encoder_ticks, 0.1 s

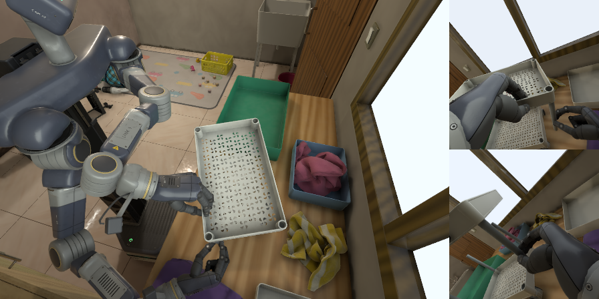R joints 84 39 -61 72 121 -68 1, 509 -341 166, 20 98 -6, 98 -20 3, 7, tips 13 36 124, 22 58 125, 7 57 125, -10 43 56, -22 42 50. L joints -54 96 -79 31 22 -98 94, 474 -309 305, 42 -5 -91, -87 -30 -39, 0, tips 12 -40 123, 20 -52 124, 5 -52 125, -10 -43 56, -22 -42 51. Torso joints 575. Base. Camera 547 -509 788, -7 64 -76, 99 12 1
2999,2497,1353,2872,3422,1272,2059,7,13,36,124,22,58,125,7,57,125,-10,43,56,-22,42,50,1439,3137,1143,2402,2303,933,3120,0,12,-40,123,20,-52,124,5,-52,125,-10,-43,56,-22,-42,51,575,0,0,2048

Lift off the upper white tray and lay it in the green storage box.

2980,2503,1363,2847,3435,1254,2046,0,17,69,108,20,39,117,5,43,117,-11,43,56,-22,42,51,1438,3137,1143,2398,2302,935,3121,0,14,-70,108,19,-35,115,5,-37,115,-10,-43,56,-21,-42,50,575,0,0,2048
